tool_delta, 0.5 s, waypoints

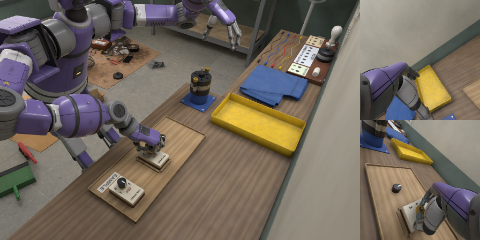R -69 716 610, 2 100 -1, 100 -2 3, 9, tips 18 29 107, 18 62 109, 6 45 64, -10 42 56. L 163 421 884, 0 100 0, -86 0 51, 96, tips 15 12 123, 21 -106 124, 4 -106 125, -13 -107 122. Base. Camera 761, 4 67 74, 100 -5 0

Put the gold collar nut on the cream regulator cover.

R500500506500500500491t500504497i501493496m500500500r500500501 B500500500
